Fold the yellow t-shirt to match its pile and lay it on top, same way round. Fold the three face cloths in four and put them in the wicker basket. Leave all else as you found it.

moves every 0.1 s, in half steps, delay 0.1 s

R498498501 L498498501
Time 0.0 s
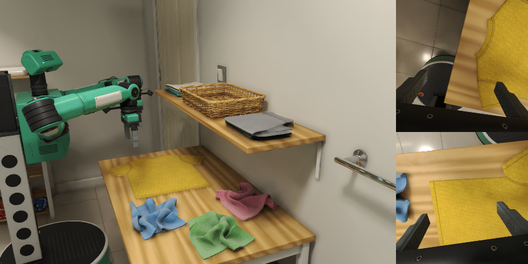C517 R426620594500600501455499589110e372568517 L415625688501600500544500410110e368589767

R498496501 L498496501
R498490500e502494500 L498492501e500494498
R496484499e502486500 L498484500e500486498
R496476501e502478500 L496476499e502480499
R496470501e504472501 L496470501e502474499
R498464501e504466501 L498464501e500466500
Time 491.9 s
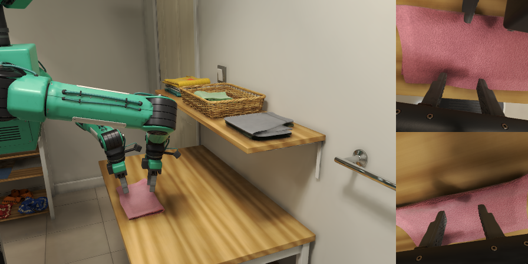C517 R445659568484599495532501405052e469562486 L424659564516599507531502405050e365604640

L509502490498492500503
L499498498
hold
hold
hold
hold
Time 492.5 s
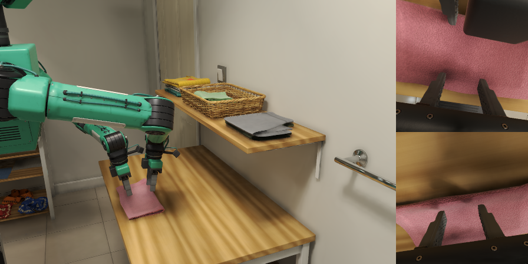C517 R445660570484599493537500407052e466564491 L426660562516599506537500407053e367607637

hold
R498506500 L499506498
R496514499 L499514498
R494522499 L498520500
R495524497 L498522500
R495526497 L498526500
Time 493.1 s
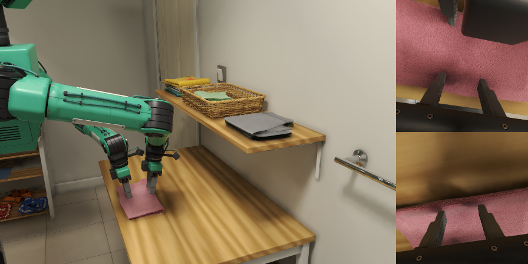C517 R444664571484599493537499407052e466566492 L426663562516599506537500407053e366607636

R494524499 L499526498500500498500
R494522499 L497520497
R495518497e494508509 L497516497
R499512498 L498510500500500500497
hold
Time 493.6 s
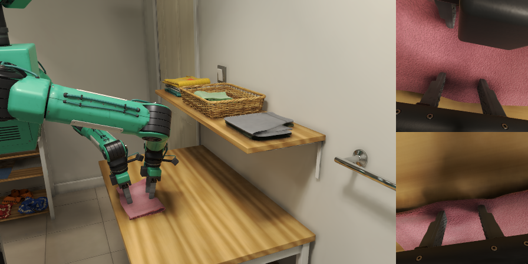C517 R443669571484599493537500407051e464569493 L426669562517598506537500407052e364609635

hold
hold
hold
R501506496500500500494 L498506500500500500495
R501506496500500500490 L500506500500500500490
hold
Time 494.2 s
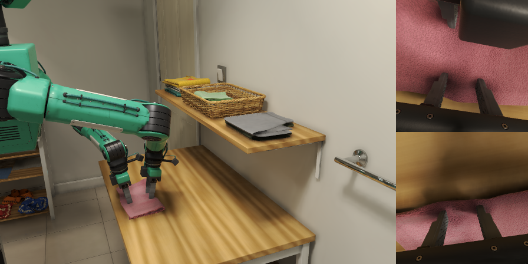C517 R443669570484599493537500407042e464569493 L425669562517598506536500407041e364609635

R499506498500500500497 L498506500500500502497
hold
R499506498500500500493 L498506500500500500493
hold
R499506498500500500492 L498508500500500500493
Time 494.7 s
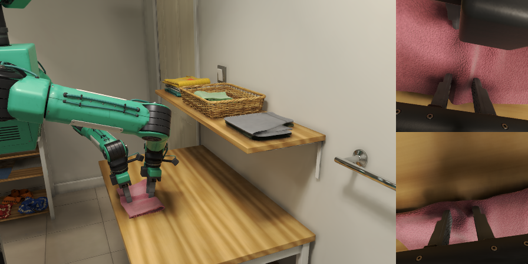C517 R443669570484599493537500407034e464569493 L426669562516598506536499407033e364609635

hold
R499506498500500500492 L498506500502500500493
hold
R499506498500500500492 L498508500500500500493
hold
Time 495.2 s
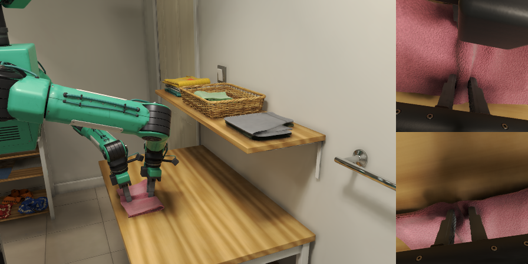C517 R443669570484599493537499407016e464569493 L426669562517598506536500407016e364609635

R498506500500500500492 L498506500500500502492
hold
R498506500502500500495 L498508500500500500493
R499506498502500500495 L498506500500500500493
L498506501502500500494
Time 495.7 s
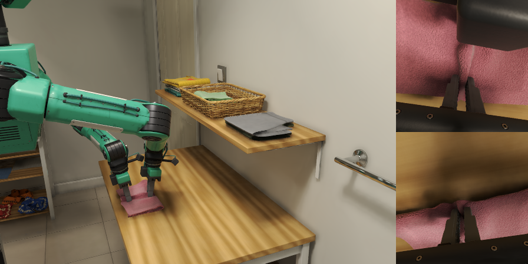C517 R443669570484599494537500407008e464569493 L426669562517598506536499407012e364609635

L498508501502500500494e504496501
L498506501500500500494
hold
hold
R499484498 L498484500
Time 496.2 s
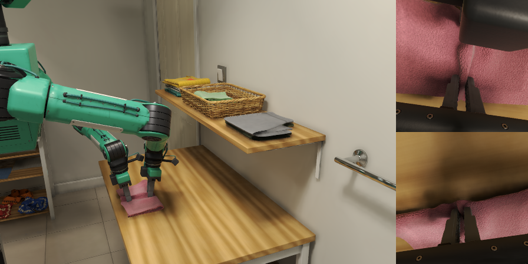C517 R443669570484599494537500407008e464569493 L426669562517598505536499407012e364608635

R498462500 L498462500
R500448500 L499446498
R499442498500502500500 L497440497
R499442498 L499442498502502500500
R498444500500504500490e510466494 L499444498502504500500e520480509
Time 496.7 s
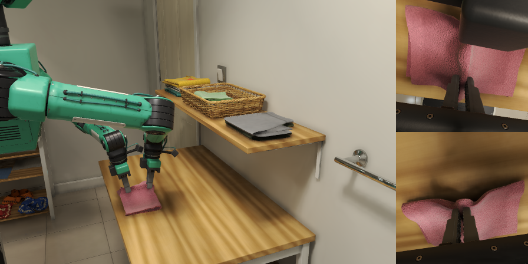C517 R443658570484599494536500407006e466564491 L426658562516598506536500407010e366606637

R498444500e509464496 L499444498500504500500e520478511
R500444498500504500500e510466494 L498442500500504500500
R499444498500506502500 L498444500500506500500
R499444496500506500500 L499444498500506500500
R499444496500506500500 L498444500500504500500
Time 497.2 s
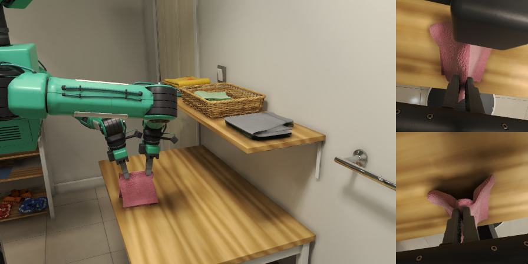C517 R443644570484598494532500405005e469554489 L425643562517598505532500405010e371602639

R499442498 L498444500500504500500
R499442496500504500500e506466491 L498444501500506500500
R499446496500504500500e506466493 L496448501
R499466496500504500500 L496466499e514486503
hold
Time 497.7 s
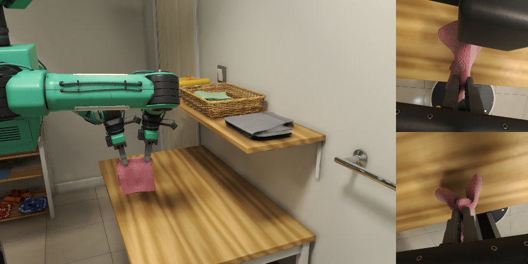C517 R443629570484599495529500404005e471545486 L425629563517598505529499404010e375597641

hold
hold
R498498500 L498498500500502500500
hold
hold
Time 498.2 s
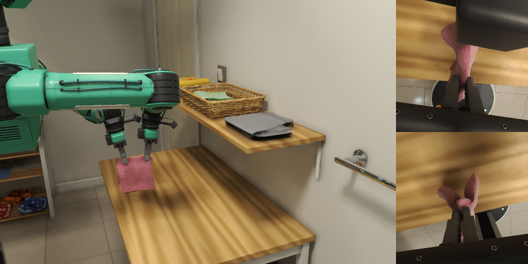C517 R443629570484599495528500404005e471544486 L425628563517598505528500404010e376596641

R500498500
hold
hold
R499498498
hold
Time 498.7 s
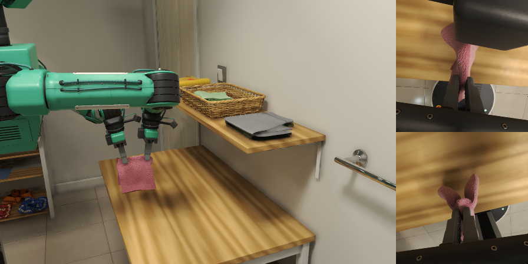C517 R443629570484598495528500404005e471544486 L425628563517598505528500404010e376596641

hold
hold
hold
hold
hold
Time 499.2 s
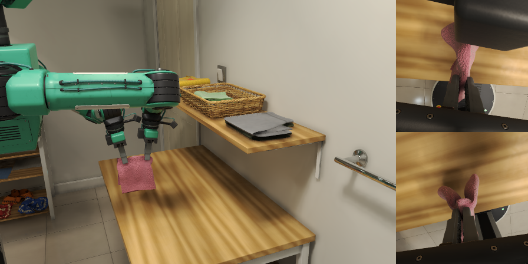C517 R443629570484599495528500404005e471544486 L425628563517598505528500404010e376596641

hold
hold
hold
hold
hold
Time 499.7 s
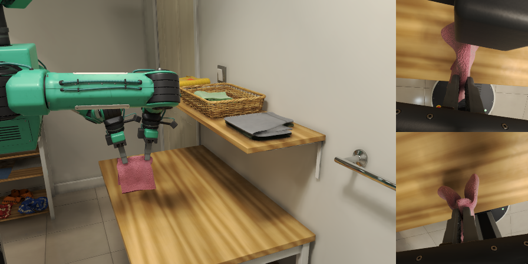C517 R443629570484599495528500404005e471544486 L425628563517598505528500404010e376596641

hold
hold
hold
R498472493502512500500 L498474501502512500500e512476511
R497446487502524500500 L496448507502524500500e524442529
R500434484502530499500 L496434509502530500500e525432533
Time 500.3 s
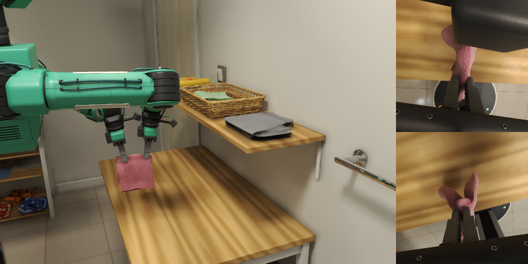C517 R443625569483599496523500403005e472543485 L425625563517598504523500403010e376594642

R500436485502530500500 L498436510502530500500e521430532
R499436487504530501500 L500436510502530500500e521424530
R501436488504530501500 L501434513502530500500e514432526
R503434488502530500500 L501434511502530500500e507450520
R501434488502530500500 L504434509502530499500e507456514
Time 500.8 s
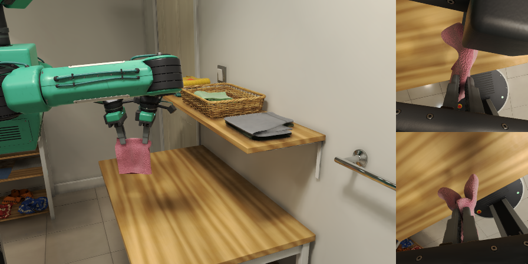C517 R444608566483599504496503400005e474533476 L425608567518598501495502400010e382575650

R501434488502530500500 L504434509502530499500e509446515
R502434490502530500500 L506434510502530499500e508426518
R504432491502530499500 L506432508502530499500e506428516
R504432493504530499500 L506432508504528501500
R504432493504530499500 L510432509504528499500
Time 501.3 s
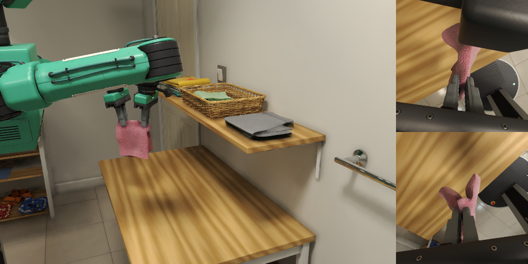C517 R445591564486598510468505405005e474522469 L426590570518598499468505405010e384559654

R506432493505530497500 L515432508503530497500
R508428494505530497500 L518430511503530497500e500450508
R510428494505528497500 L520428511505528497500e500432510
R509428496505528497500 L524428512505528495500e498436508
R511428497503530497500 L526428513505530495500e499452504
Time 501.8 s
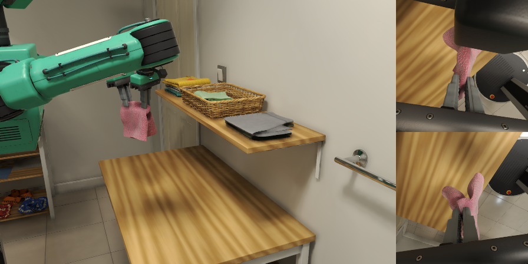C517 R447573562492598517444510417005e472512462 L431572573520598497444509418010e385545656

R513428499503530497500 L529428515503530497500
R515428500505530495500 L531428516503528497500
R516430500505530495500 L533432516505528495500e498452500
R519428499505530497500e482462491 L535430517505530495500e496442499
R516430500505528497500e481460493 L535430517505530495500e499456496
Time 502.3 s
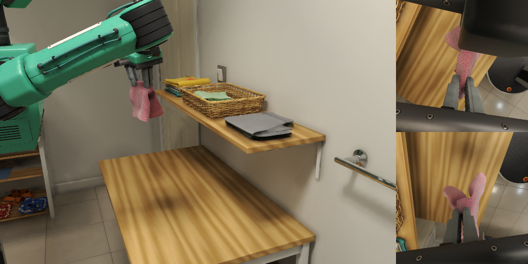C517 R452554563500598522424515436005e468500458 L440554577522597495424514436010e385533656

R518430500505526495500e483462496 L537432517503528495500
R524430504504522493500e484466500 L543432519504520493500
R531426508504516493500e484470504 L549428520504514493500e503446488
R540424512504512491500e485474509 L552424521506510491500e504440484
R550422515506510491500e486476513 L557420520507510489500e514452479
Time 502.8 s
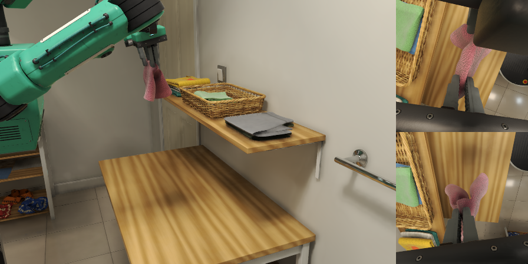C517 R459535564510596525414521453005e463490457 L452535583526596494414520453010e386521654

R557422518504510491500e485478519 L563424522505510489500e523468475
R563430522504510491500e487482528 L568430523504510491500e525472473
R566442525505510489500e488486530 L572442526504510491500e526476471
R568454523505512489500e492492531 L572456526504510491500
R568472523504510491500e498502533 L572474526505508489500
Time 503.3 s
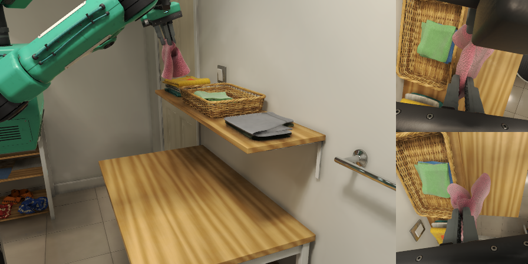C517 R476518570520594527413529461005e459484463 L470517589533594495412528462010e390511647

R570486524504506491500e502508533 L572486526505504489500
R574496525505502489500e504514534 L576496527505502489500
R578498526505502489500e505518538 L579500530504500491500
R583498529505500489500e505522547 L583502531504500491500
R587500530504500491500e503524552 L587502532505498489500
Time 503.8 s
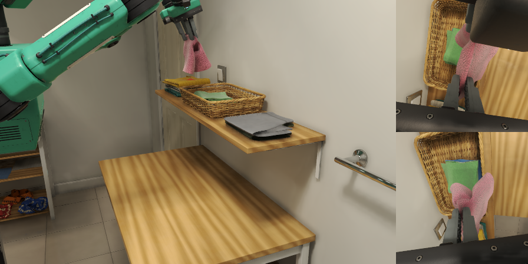C517 R496515578528591529414537466005e459485471 L490514597540592496413536466010e397509641

R591502531504500491500e502528560 L589504532505498489500
R587502530505500489500 L583504531504500491500
R553502517 L553504519504500493500
R518500502
hold
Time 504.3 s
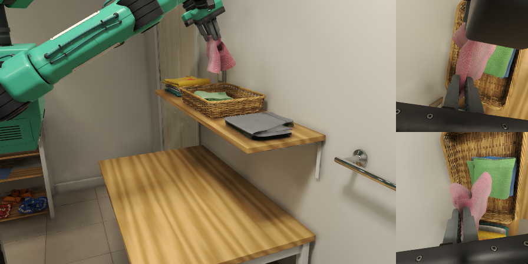C517 R516516585533589532416543467005e459491484 L510516604546589499416543468009e405509632

hold
hold
hold
hold
hold
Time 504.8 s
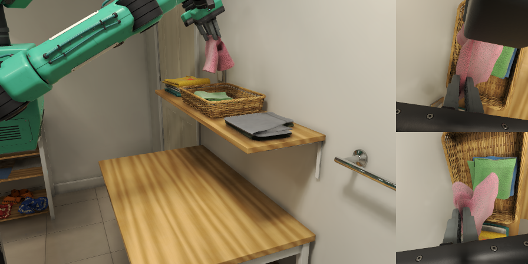C517 R515516585534589532416544467005e460491484 L510515604547588499416544468009e405509632

hold
hold
hold
hold
hold
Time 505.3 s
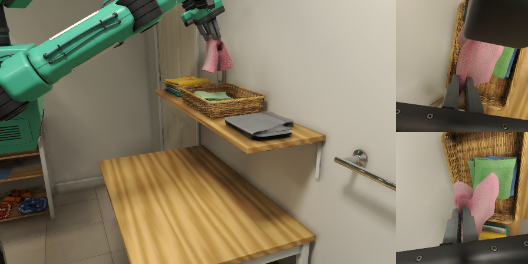C517 R515516585534589532416544467005e460491484 L510515604547588499416544468009e405509632

hold
R497498497
hold
hold
hold
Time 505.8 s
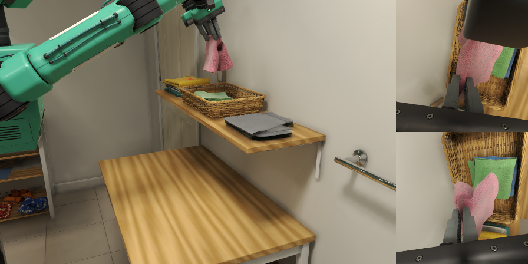C517 R515516585534589532416544467005e460491484 L510515604547588499416544468009e405509632

hold
hold
hold
hold
hold
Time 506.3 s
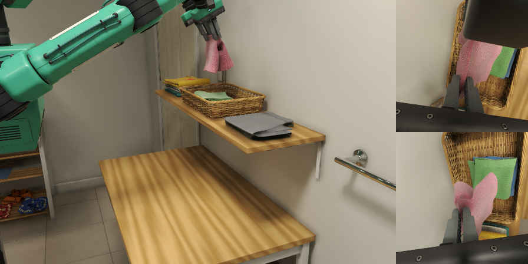C517 R515516585534589532416544467005e460491484 L510515604547588499416544468009e405509632

hold
hold
hold
hold
hold
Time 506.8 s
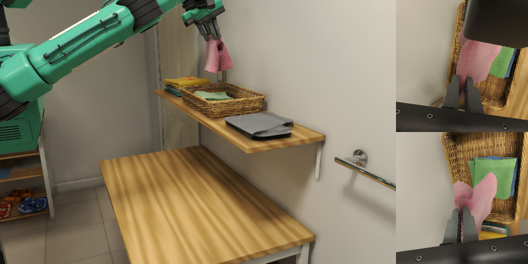C517 R515516585534589532416544467005e459491484 L510515604547588499416544468009e405509632

hold
hold
hold
hold
hold
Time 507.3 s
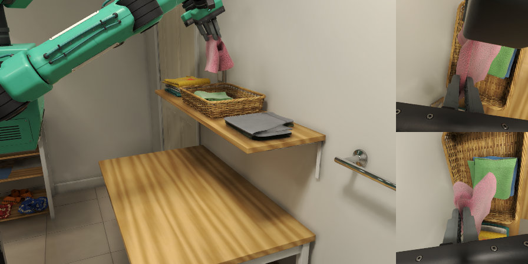C517 R515516585534589532416544467005e459491484 L510515604547588499416544468009e405509632

hold
hold
hold
R516506504502500492500 L517506506501498494500
R534512511503500488500 L536514513505498489500
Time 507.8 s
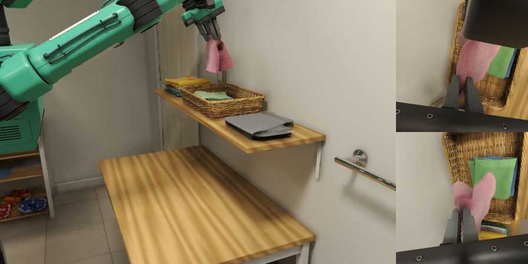C517 R516516585534588532416544467005e459491484 L510515604547588499416544468009e405509632

R544520513505500487500 L542524515505500487500
R543524511506500485500 L540528512505500487500
R535528509506500485500 L533530510505500487500
R528530505505500487500e508518502 L527532507505498487500
R522536503505500489500 L521536507505498487500
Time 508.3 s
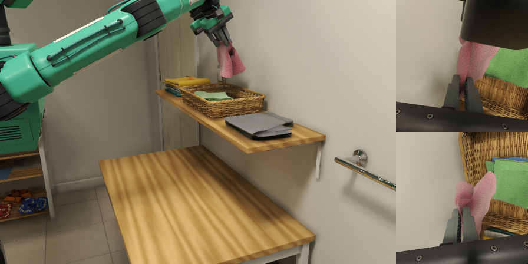C517 R527522589544582536422555469005e461496486 L521522607556583503422554470009e407513631

R520538503505500489500 L519540505505500489500
R521542505505500489500 L521544507504500491500
R523542506504500491500 L521544507504500493500e504524501
R522542503502500492500 L519544507502500492500
R518538502502500492500 L517538506502500492500
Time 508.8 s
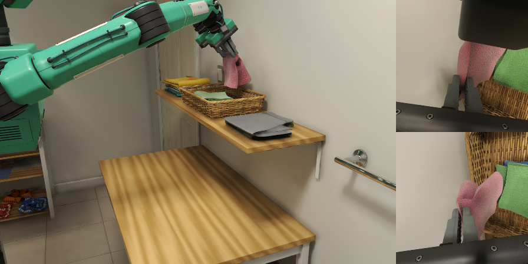C517 R533533591551577539427562471005e464501485 L527533609563577506427562472009e408520633

R510522502 L509524504
hold
hold
hold
hold
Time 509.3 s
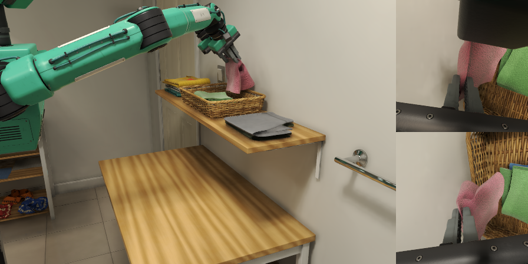C517 R535537592553576539429564472005e465504486 L529537610565576506428564472009e408523633

hold
hold
hold
hold
hold
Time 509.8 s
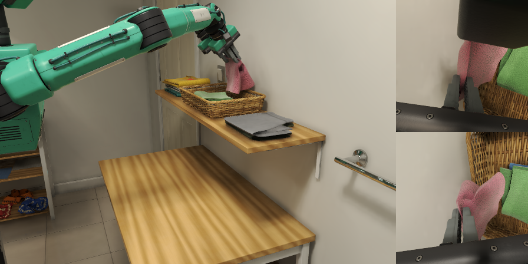C517 R535537592553576539429564472005e465504486 L530537610565576506428564472009e408523633

hold
hold
hold
hold
hold
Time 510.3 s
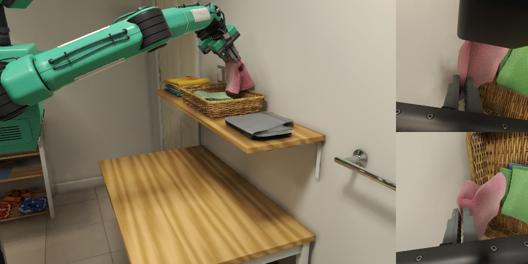C517 R535537592553576539429564472005e465504486 L530537610565576506428564472009e408523633

hold
hold
hold
hold
hold
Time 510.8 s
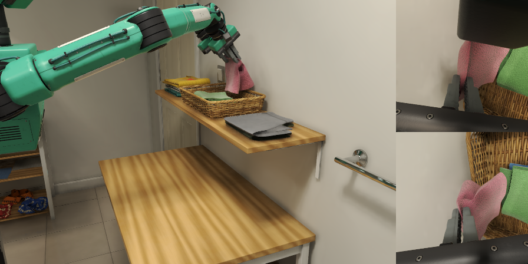C517 R535537592553576539429564472005e465504486 L530537610565576506428564472009e408523633

hold
hold
hold
hold
hold
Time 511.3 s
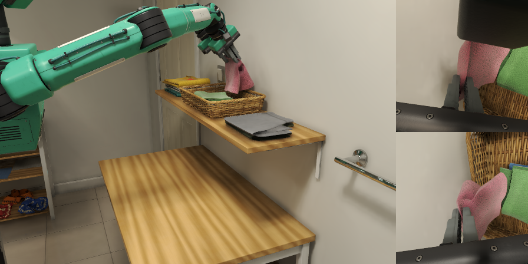C517 R535537592553576539429564472005e465504486 L530537610565576506428564472009e408523633

hold
hold
R484504490500500500500 L483504494500498502500
R470510486500500502500 L470510488
R465512483499500504500e504496483 L464514487499500504500
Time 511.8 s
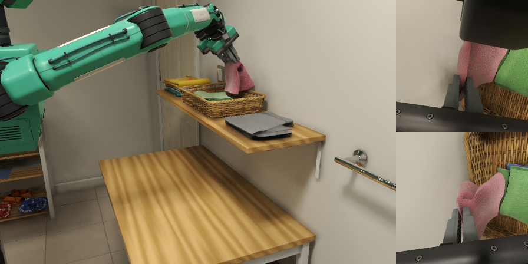C517 R534538591552576539428564472005e465504485 L528538610565576506428563472009e408523634

R463514483499500506500e504496484 L462514486499500506500
R465516483499500506500e505500487 L465516485497500505500
R467518485496500507500e503504488 L467518485496500507500
R467520485496500507500e504504493 L466520487498500508500
R468520486498500508500 L466522487498500510500
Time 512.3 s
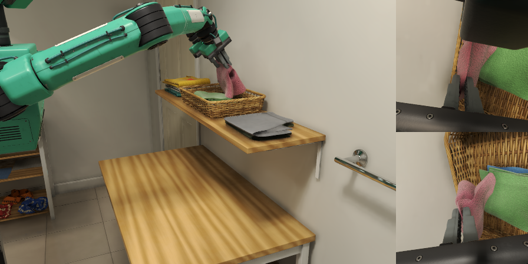C517 R525542588548579537425559470005e466502479 L519542606561579505425559471009e404525639

R469522484498500508500 L468524486496500509500
R471524485496500509500 L470524486496500509500
R472526487496500509500 L472526489496498509500
R474526489496500507500 L472528489498500508500
R474528489498500508500 L472528489498500508500
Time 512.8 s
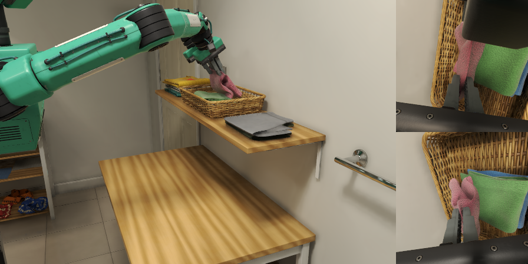C517 R518549585542584535421553469005e467503475 L512548604555584502421553469009e401528642

R474528487498500508500 L472528487496500509500
R474528487496500507500 L476528488496500509500
R476528488496500507500e504510501 L476530490498500508500e497508503
R478530490496500507500e504512501 L475530492498500508500
R478528490498500508500e504512501 L476528490496500507500
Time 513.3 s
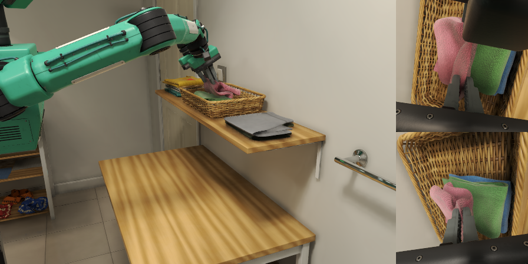C517 R512557583537587533418547468005e468505473 L506557601549587500418547468009e399531644

R478530488498500508500 L478530490496500507500
R480526489499500506500 L480528491499500506500
R487516493 L487514495
R495506497498500501500
hold
